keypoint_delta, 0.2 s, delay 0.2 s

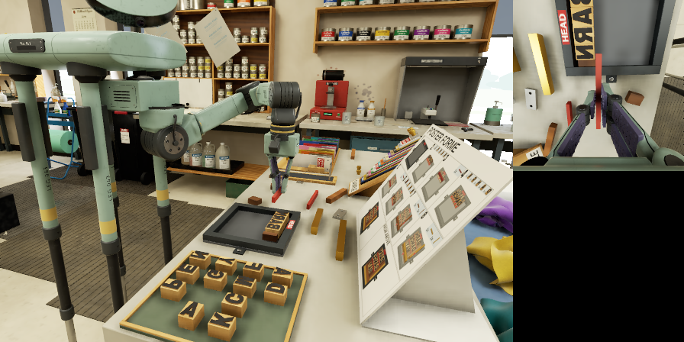R 70 294 824, 0 100 1, -94 0 34, 8. Base. Camera 365, 0 29 96, 100 -2 0

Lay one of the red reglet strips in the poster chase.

R459507415496500500504500496 B500500500
